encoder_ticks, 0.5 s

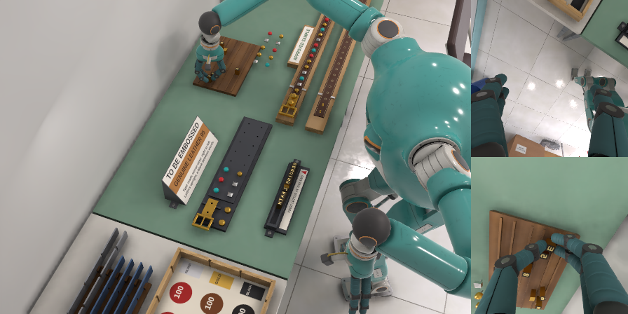R joints 120 76 -104 78 106 -71 30, 602 -374 42, 4 -2 -100, 99 -10 5, 8, tips 0 -13 145, 12 11 146, -12 14 147. L joints -22 95 79 109 -72 115 -66, 330 480 234, 0 0 -100, 0 -100 0, 126, tips 0 75 145, 12 -74 147, -12 -74 147. Torso joints 368. Base. Camera 634 978 1394, -5 -60 -80, -100 9 0
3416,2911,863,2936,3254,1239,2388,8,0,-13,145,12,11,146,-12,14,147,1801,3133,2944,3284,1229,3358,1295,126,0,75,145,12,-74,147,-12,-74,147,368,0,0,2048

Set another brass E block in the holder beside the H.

3496,2915,860,2982,3270,1174,2435,0,0,-10,145,12,11,145,-12,11,146,1802,3133,2946,3283,1230,3360,1294,126,0,75,145,12,-74,147,-12,-74,147,367,0,0,2048
